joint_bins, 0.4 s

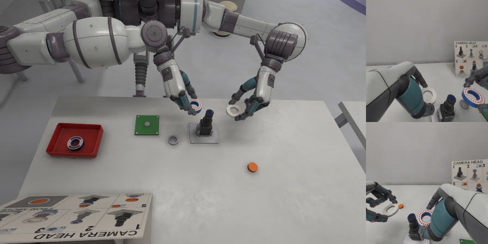R joints 137 28 -84 127 -125 76 -56, 633 167 184, 10 59 -80, 99 -14 2, 32, tips 21 22 153, 22 93 154, 9 55 79. L joints 75 79 -17 124 87 -64 57, 655 321 182, 8 -55 -83, -99 -10 -3, 30, tips 20 -23 153, 22 -93 155, 9 -56 79. Torso joints 275. Camera 1071 64 720, -56 10 -83, 6 100 8

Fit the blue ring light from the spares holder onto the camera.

128 123 127 126 125 132 133 35 128 128 128 128 128 128 128 128 128 127 129 128 128 129 129 128 33 129 128 128 128 128 128 128 128 128 128
